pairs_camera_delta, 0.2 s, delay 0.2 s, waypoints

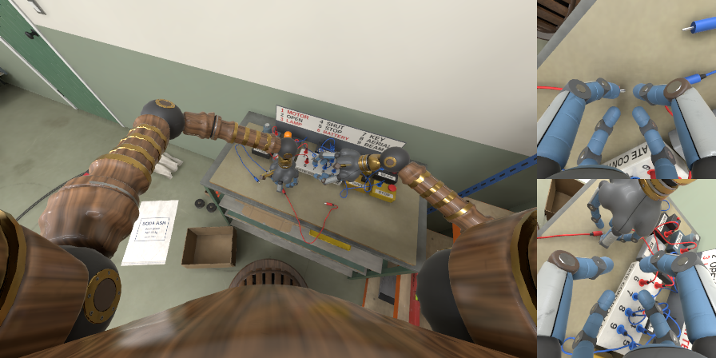R 228 -44 836, -62 7 78, 47 -77 44, 58, tips 0 -39 179, 39 0 179, 0 39 179, -39 0 179. L 71 23 976, 0 50 87, -95 -27 16, 34, tips 0 27 179, 26 0 179, 0 -27 179, -26 0 179. Base. Head 0 60. Camera 920, 0 -50 -87

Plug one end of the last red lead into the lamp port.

R: position x=+0 y=+0 z=+0 rotation rx=-0.6 ry=+0.5 rz=+0.1 grip=-1 thumb thumb_x=+0 thumb_y=+0 thumb_z=+0 index index_x=+0 index_y=+0 index_z=+0 middle middle_x=+0 middle_y=+0 middle_z=+0 ring ring_x=+0 ring_y=+0 ring_z=+0 | L: position x=-3 y=+14 z=+20 rotation rx=+0.0 ry=+0.4 rz=+0.9 grip=+1 index index_x=+0 index_y=+0 index_z=+0 middle middle_x=+0 middle_y=+0 middle_z=+0 ring ring_x=-2 ring_y=+1 ring_z=+0 | base forward=+0 left=+0 turn_left=+0.0 | head pan=+0.1 tilt=+0.0
